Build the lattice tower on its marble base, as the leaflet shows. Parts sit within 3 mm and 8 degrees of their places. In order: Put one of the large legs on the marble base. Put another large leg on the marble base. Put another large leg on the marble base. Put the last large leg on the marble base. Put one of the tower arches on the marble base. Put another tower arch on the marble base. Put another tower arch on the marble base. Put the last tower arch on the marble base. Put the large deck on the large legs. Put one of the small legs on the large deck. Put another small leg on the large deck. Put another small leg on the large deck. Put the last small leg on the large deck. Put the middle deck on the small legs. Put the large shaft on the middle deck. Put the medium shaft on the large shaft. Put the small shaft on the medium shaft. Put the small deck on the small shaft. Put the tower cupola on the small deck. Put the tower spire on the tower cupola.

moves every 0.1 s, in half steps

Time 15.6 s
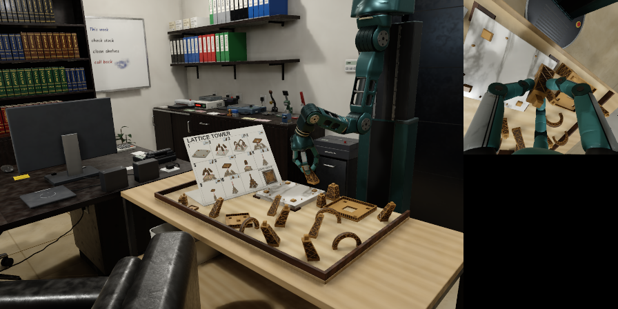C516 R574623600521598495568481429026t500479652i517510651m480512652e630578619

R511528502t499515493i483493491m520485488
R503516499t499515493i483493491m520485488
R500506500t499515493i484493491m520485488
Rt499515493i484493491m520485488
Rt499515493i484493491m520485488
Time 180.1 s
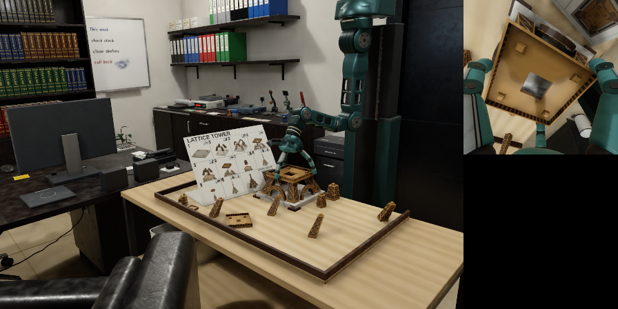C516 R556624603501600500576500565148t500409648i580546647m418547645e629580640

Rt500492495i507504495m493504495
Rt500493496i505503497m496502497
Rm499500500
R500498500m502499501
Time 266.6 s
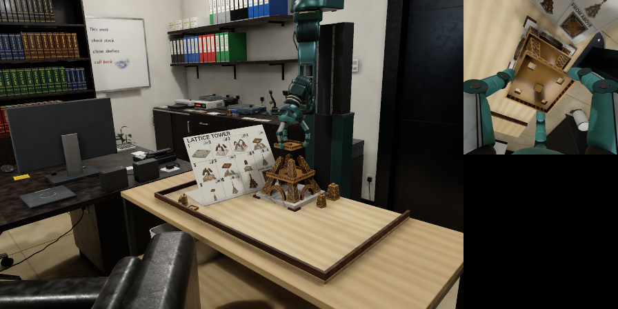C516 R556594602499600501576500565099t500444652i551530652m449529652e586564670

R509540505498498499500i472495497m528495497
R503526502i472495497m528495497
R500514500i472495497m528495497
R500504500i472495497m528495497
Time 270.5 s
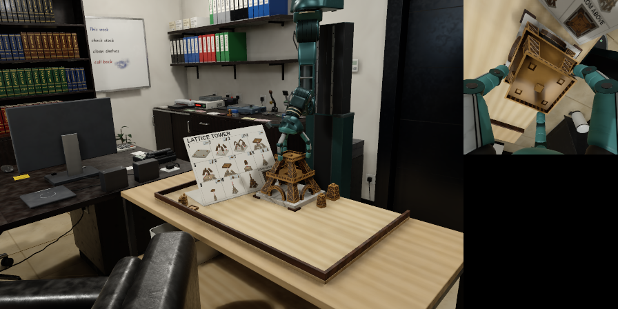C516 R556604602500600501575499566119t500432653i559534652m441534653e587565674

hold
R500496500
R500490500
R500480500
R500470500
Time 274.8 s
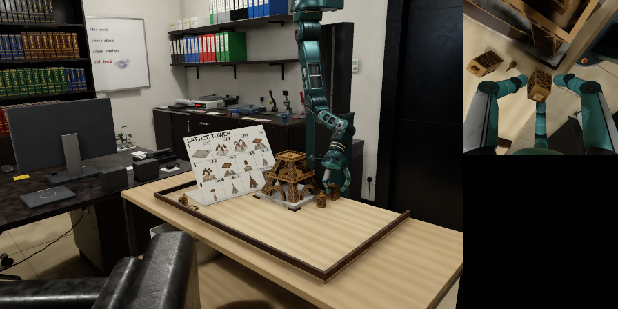C516 R598640590500600501576500565050t500466652i529517652m471516653e596563663

hold
hold
Rt500505500i496498500m505497500
hold
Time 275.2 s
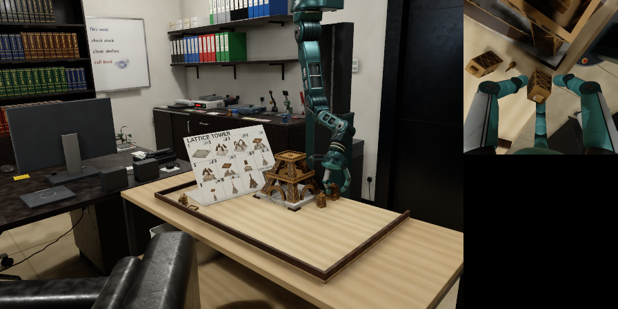C516 R598640590500600500576500565046t500469652i528516652m473515653e596563663

Rt500505500i496498500
Rt500505500i496498500m505497500
Rt500505500i496498500m505497500
Rt500505500i496498500m505497500
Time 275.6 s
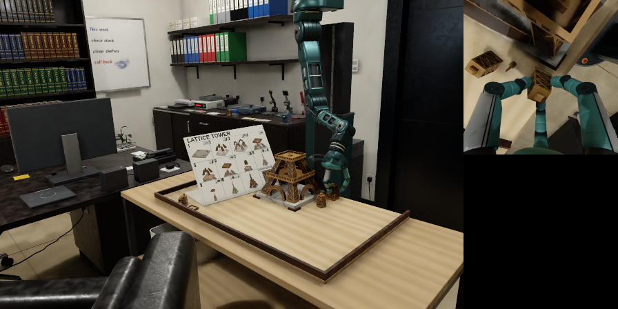C516 R598640590500600500576500565037t500474653i524514653m478513653e596563663

Rt500502499i497498499m504498498
Rt500508496i489493495m512493494
Rt500514494i481489491m519489490
Rt500516493i479488489m521488489
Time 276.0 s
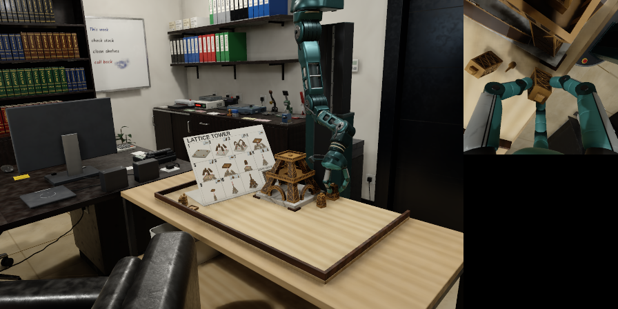C516 R598640590500600500576500565033t500476652i523513652m479512652e596563663

R500496500
R500492500
R500486500
R500482500
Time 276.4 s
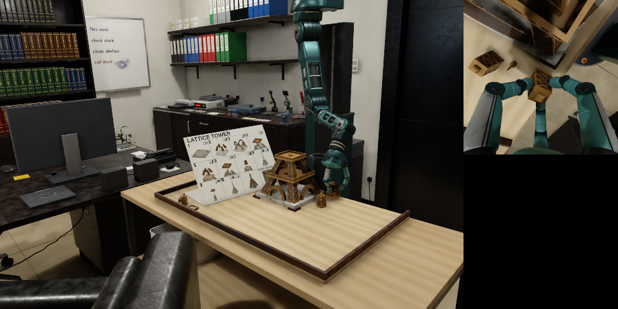C516 R598638590500600500576500565033t500476652i522513652m479512652e596563663

R500478500
R502476501
R502478501
R500484500
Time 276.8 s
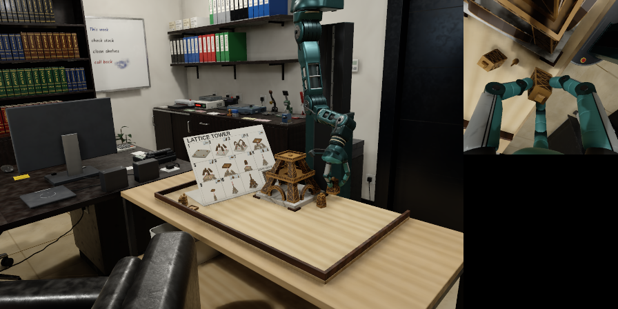C516 R598633590500600500576500565033t500476652i522513652m479512652e595563664

R498490499
hold
R500498500
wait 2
R500490500
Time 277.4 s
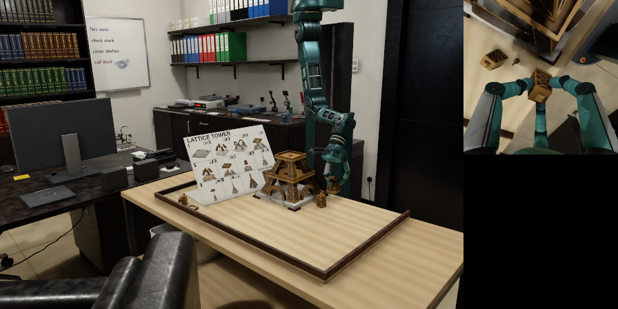C516 R598633590500600500576500565033t500476652i522513652m479512652e595563665

R498480499
R498462499499498502500
R496446500500498504500
R488426500500498507500
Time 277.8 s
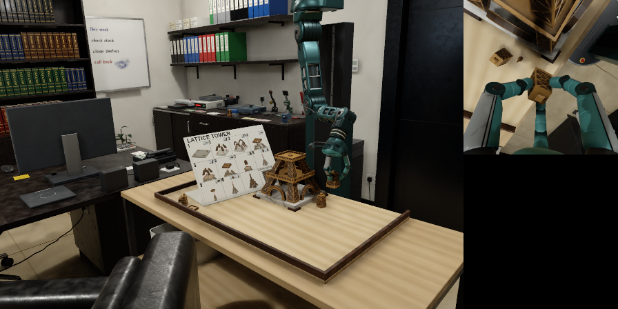C516 R597625590498600500575501566033t500476652i522513652m479512652e595563666

R477410500
R462400501500500500500
R451396501500502496500
R438398502497502493500
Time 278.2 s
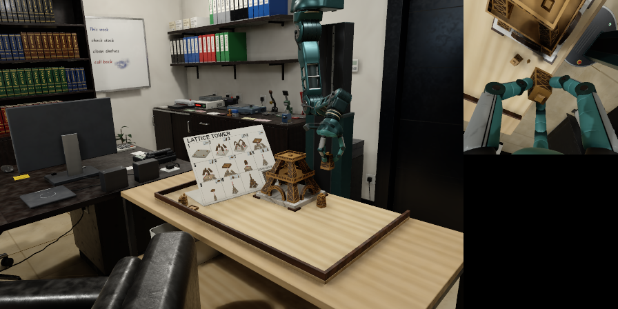C516 R590604590498600500575502566033t500476651i522513652m479512652e594563665

R431402505495500492500m521489489
R427416512497498493500m521490489
R426432519t500513494m521490489
R422452528m521490489
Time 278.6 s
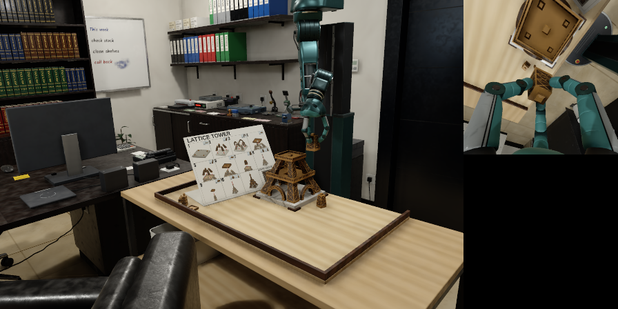C516 R574586593503600497575500566033t500476651i522513652m479512652e589563662

R422470533503502502500i479489489m521490489
R428492534505504503500i479489489m521490489
R440508530505506503500i479489489m521490489
R458524524505504503500i480489489m521490489
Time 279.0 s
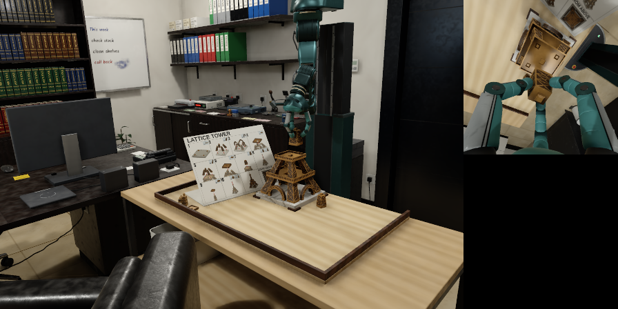C516 R559583600501600500577499564032t500476651i522513652m479512652e585563663

R475534515503502502500m521490489
R488532509502502501500m521490489
R495522504i480490490m521490489
R499512502i480490490m521490489
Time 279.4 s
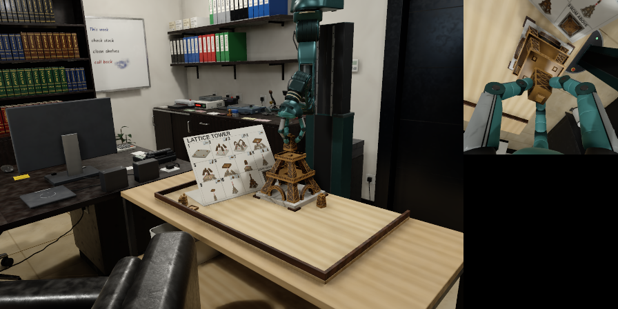C516 R555589602501600502577498563032t500476651i522513652m479512652e585564667

Ri480490490m521490489
Ri480490490m521490489
Ri479490490m521490489
Ri479490490m521490489
Ri479490490m521490489
Ri479490490m521490489
Rt500513495i479490490m521490489
R500500500i479490490m521490489
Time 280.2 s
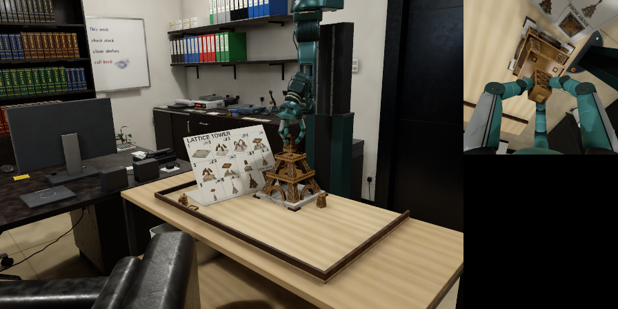C516 R555590602501600501577499563032t500476651i522513652m479512652e585564668

R503504499i479490490m521490489
R503508499i479490489m521490489
R503512499i479490489m521490489
R500514500500498500500i479490489m521490489
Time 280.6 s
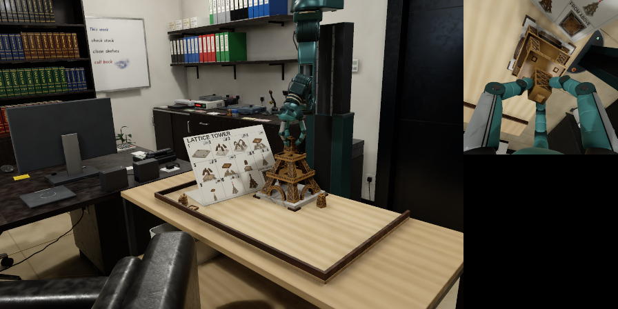C516 R556592602501600501577499563032t500476652i522513652m479512652e585564668

R500514500i479490489m521490489
R499510502i479490489m521490489
R500508500i479490489m521491489
R500508500i479490489m521491489
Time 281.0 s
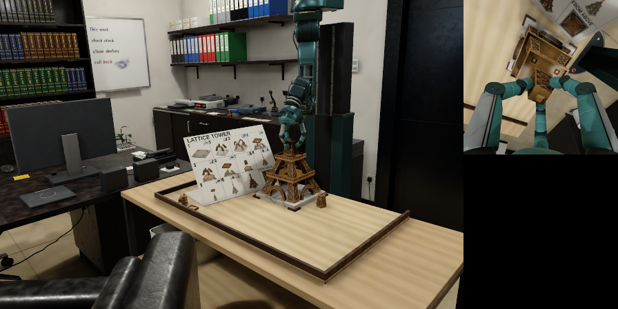C516 R556594602501600501577499564032t500476652i522513652m479512652e586564669

R502508501i479490489m521491489
R502508501i479490489m521491489
Ri479490489m521491489
Ri479490489m521491489
R500500500i479490489m521491489
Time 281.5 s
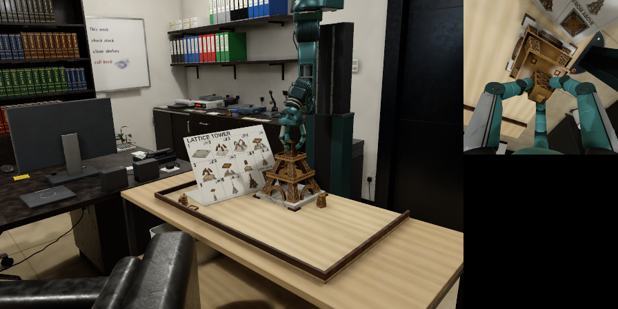C516 R556595602501600501577499564032t500476652i522513652m479512652e586564670

Ri479490489m521491489
Ri479490489m521491489
Ri479490489m521491489
Ri479490489m521491489
Ri479490489m521491489
Rt500510496i484492493m517493493
Rt500503499i494497498m506498498
Rt500499500i501500500m499500500
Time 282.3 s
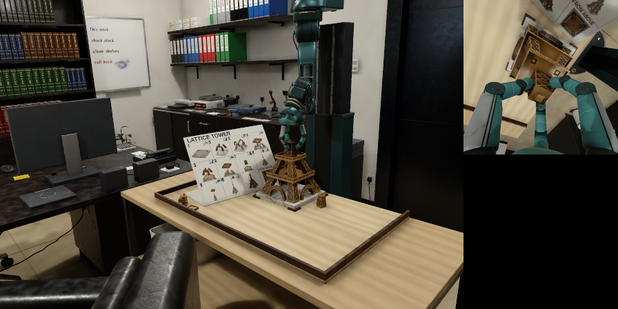C516 R556595602501600501577499564036t500475652i524514652m478513653e586564670

Rt500499500
Rt500498500i501501500m499501500
Rt500498500i501501500m498501500
Rt500494500i505503500m494503500
Rt500493500i506504500m493504500
Ri505503500m495503500
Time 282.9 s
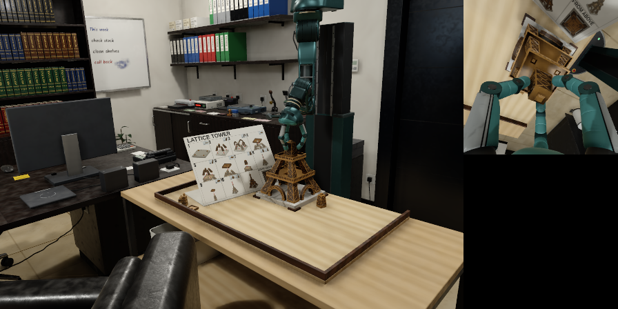C516 R556595602501600501577499564046t500469652i528516652m473516653e586564670

Ri502501500
hold
R498492499
R500480500
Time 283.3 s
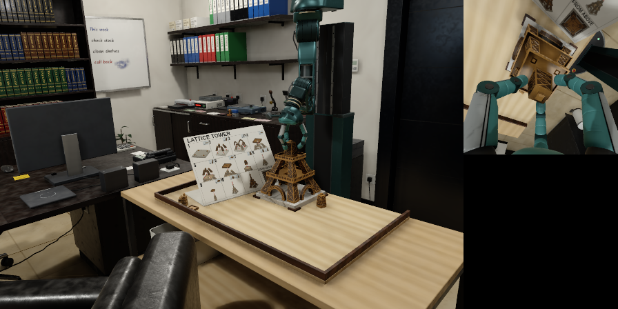C516 R556594602501600501577499564051t500466652i530517652m471517653e586564670

R500462500
R500450500
R505448496
R513454489502496501500
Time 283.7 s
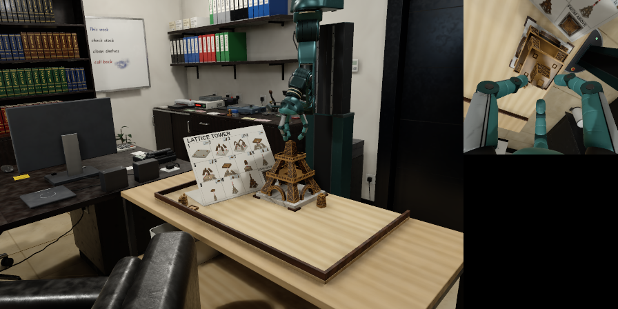C516 R557584601500600501577499564051t500466652i530517652m471517653e585563665

R527468481503490502500
R540486473505484503500
R551508461508476507500
R559526452508470510500
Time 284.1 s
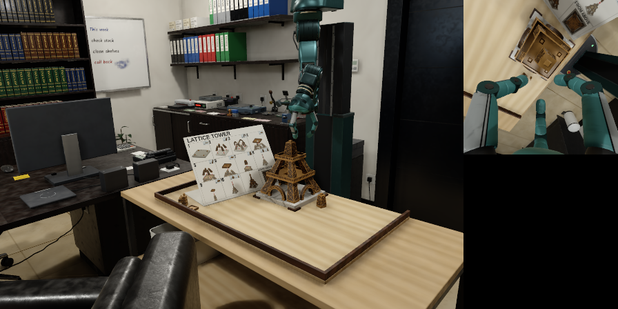C516 R566583595496600506567499575051t500466652i530517652m471517653e586562659

R560546443506464513500
R553564439507460516500
R543580440506456517500
R535592442505454519500
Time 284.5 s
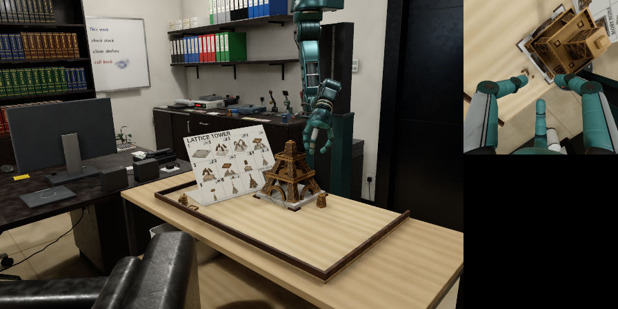C516 R576597582481598508541500591051t500466652i530517652m471517653e591561656

R527600446505456519500
R521602454503460518500
R514598464502466513500
R508590475502476508500
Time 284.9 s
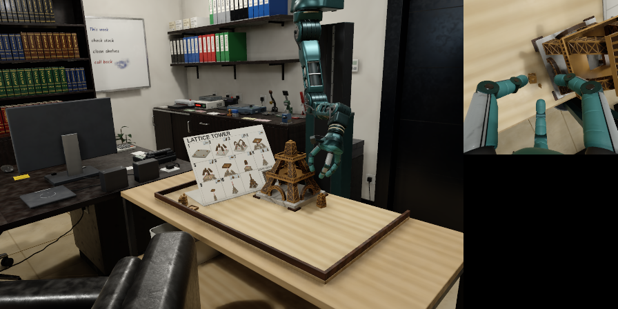C516 R580618572468594505515500599051t500466652i530517652m471517653e594560653

R504576486500484504500
R501558494499492502500
R500538500
R500522500498498499500
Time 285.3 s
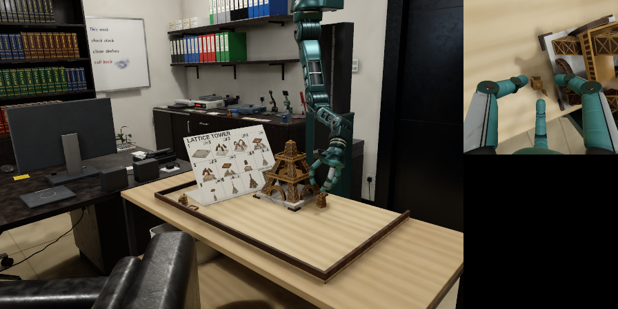C516 R580629571466594504509500600051t500466652i530517652m471517653e594558650

R500512500
R499504502
hold
hold
hold
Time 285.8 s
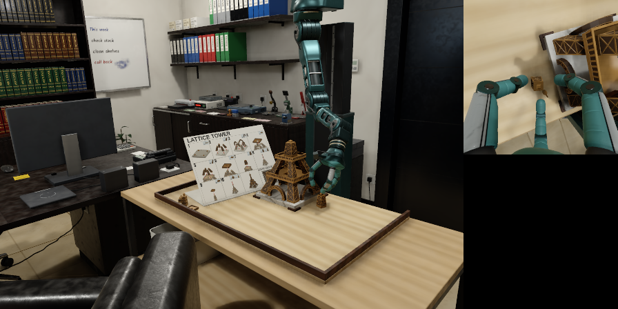C516 R580630571466594503509500600051t500466652i530517652m471517653e594558650

R500506500t500504501i496498500m505497500
R500514500502502501500
R500524500t500504500i496498500
R502532501500502500500m502499499
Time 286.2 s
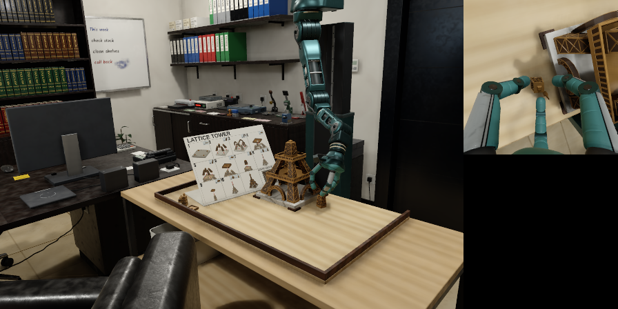C516 R580634571465594504510499600042t500470653i526515652m475514653e595558648

R501538503t500507498i492496498m508496497
R500536500t500501500i499499500m502499500
R500528500t500504499i495497498m506497498
R500518500t500497501i502501501m496502502
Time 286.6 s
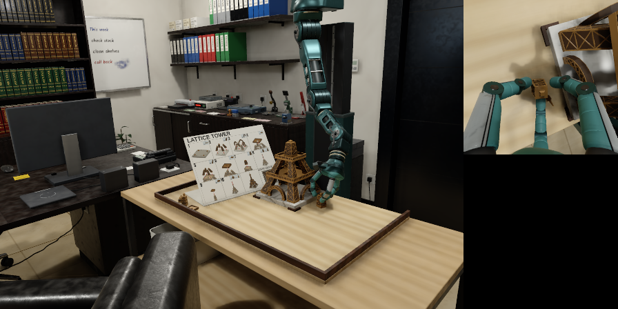C516 R580641572465594504510499599033t500474652i522513651m480512651e595556645

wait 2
Rm498501500
hold
Rt500503500i498499500m503498500
Rt500505500i496498500m504498500
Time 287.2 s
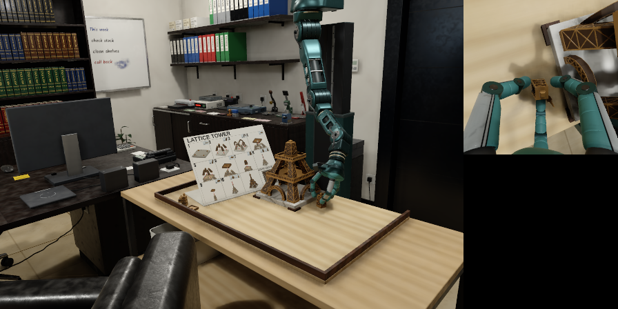C516 R580642571466594504510500599039t500472652i524514652m476514652e595555644

Rt500505500m504498500
Rt500505500i496498500m505497500
Rt500505500i496498500
Rt500505500i496498500m504497500
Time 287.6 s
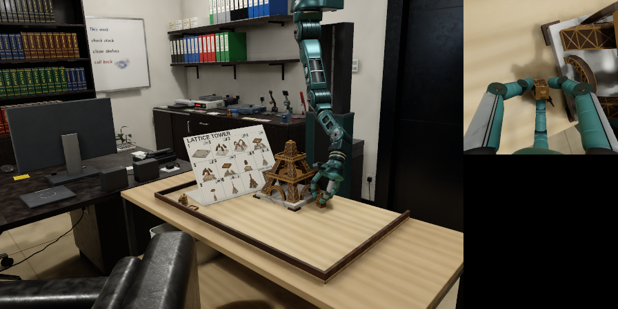C516 R580642571466594504510500599028t500478653i520511652m481511653e595555644

Rt500501500i498499500m501500500
Rt500505498i493496497m507496497
Rt500510495i487492493m514492493
Rt500515492i481489489m519489489
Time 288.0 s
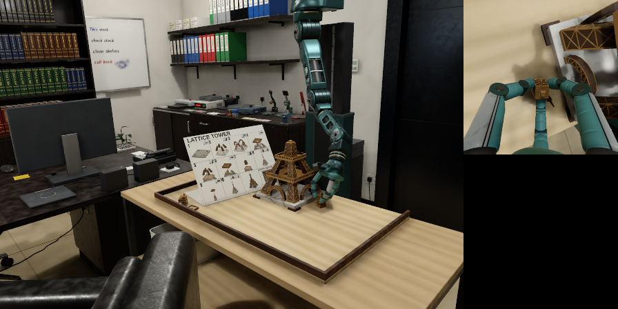C516 R580642571466594504510500599024t500480652i518510652m483510652e595555644

hold
R500496500t500514493
R500490500m518490490
R500482500t500515493
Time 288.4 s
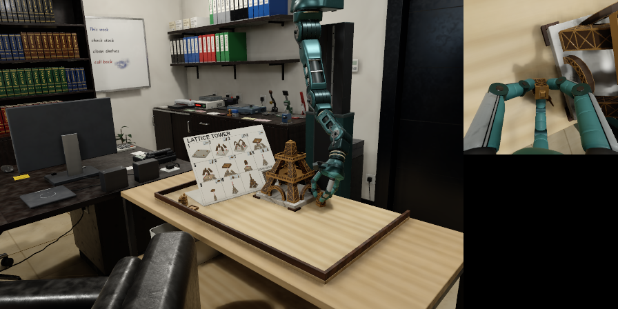C516 R580640571466594504510500599022t500480652i517510652m484509652e595556645

R500478500i482489490m518489489
R500478500
R500478500
R500480500
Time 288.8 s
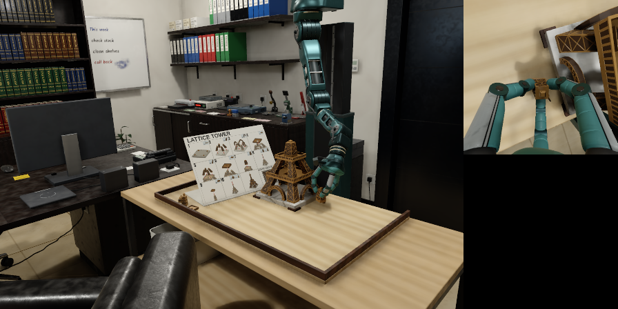C516 R580635571466594504510500599022t500480652i517510652m484509652e595557647

R500486500
hold
hold
hold
R500492500500502500500
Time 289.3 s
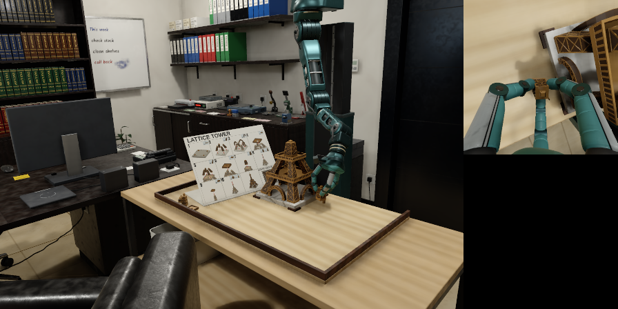C516 R580634571466594504510500599022t500480652i517510652m484509652e595557648

R498480499498504499500
R498464499498514496500
R497452498494526494500
R496444495489540491500
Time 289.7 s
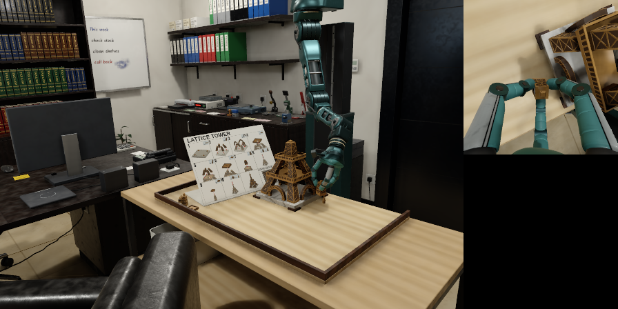C516 R580627571468595505521502598022t500480652i517510652m484509652e594558649

R496446500485554486500
R496448500481562484500
R496454500480566483500
R496460500477568484500
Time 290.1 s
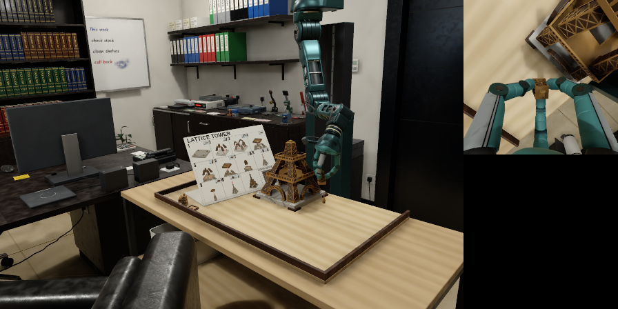C516 R580616571482598503561509579022t500480652i517510652m484509652e594558649

R497464501475568483500i482488490
R496468502474568482500i482488490m518489490
R495470504471568483500i482488490m518489490
R494474506471566483500i482488490m518489490
